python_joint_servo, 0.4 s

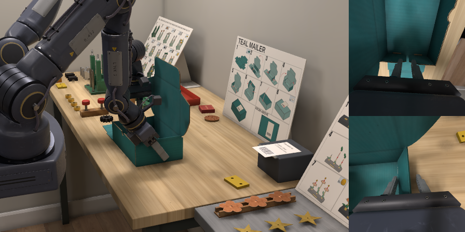R joints -30 59 -7 121 45 -34 -27, 458 -37 32, 57 4 -82, 6 -100 0, 50. L joints 13 42 20 109 -52 44 -43, 441 184 72, 1 0 -100, -100 -5 -1, 24. Torso joints 570. Base. Camera 5 -1393 640, 33 89 -33, 94 -34 0
right.servo_j([-0.516, 1.022, -0.119, 2.104, 0.783, -0.585, -0.479])
right.gripper.move(0.050)
left.servo_j([0.232, 0.741, 0.351, 1.895, -0.907, 0.775, -0.745])
left.gripper.move(0.024)
torso.move(0.570)
base.move(0.000, 0.000, 0.000)

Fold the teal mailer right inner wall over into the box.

right.servo_j([-0.512, 1.025, -0.121, 2.100, 0.775, -0.589, -0.478])
right.gripper.move(0.010)
left.servo_j([0.234, 0.765, 0.337, 1.892, -0.921, 0.759, -0.737])
left.gripper.move(0.028)
torso.move(0.569)
